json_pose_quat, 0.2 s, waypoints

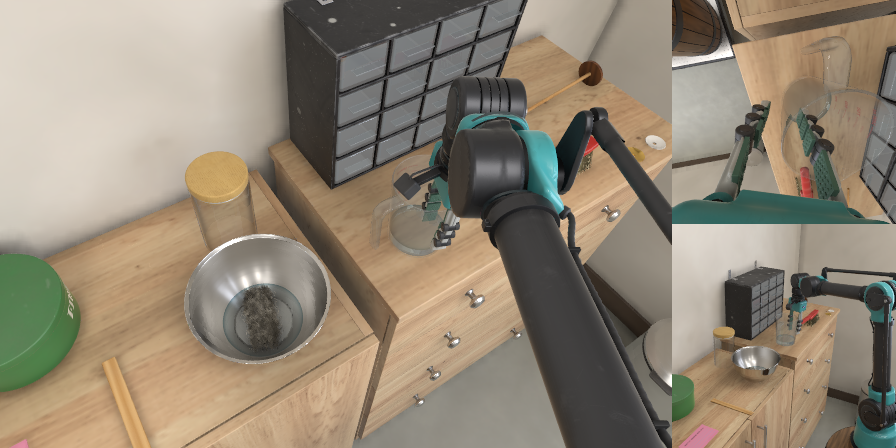R 716 -354 152, 7 -2 -100, 92 -37 8, 42. Camera 420 47 785, 48 -34 -81, -54 -84 4
{"arm": {"position": [0.716, -0.354, 0.152], "rotation": [0.031, 0.828, 0.559, 0.024], "gripper": 0.042}}

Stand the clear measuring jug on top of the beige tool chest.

{"arm": {"position": [0.713, -0.353, 0.181]}}
